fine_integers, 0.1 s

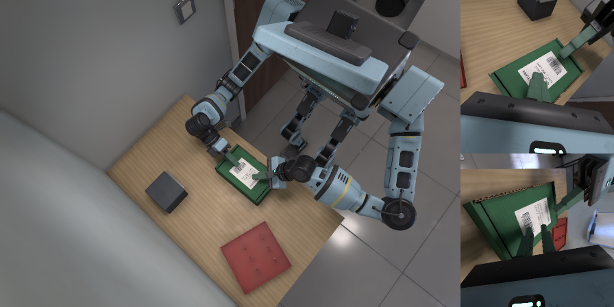R 511 -87 901, -2 79 -61, -1 61 79, 17. L 498 10 901, 46 -61 -65, -73 -67 11, 0. Base. Camera 728 247 2040, -19 -31 -93, -68 73 -10
51149,-8729,90128,301,-28141,-13781,1677,49825,1047,90133,23333,-9479,9990,0,0,0,0

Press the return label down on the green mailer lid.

51184,-12253,92570,314,-28139,-13803,3100,49735,4562,92535,23343,-9505,9995,3100,-15,-6,-1
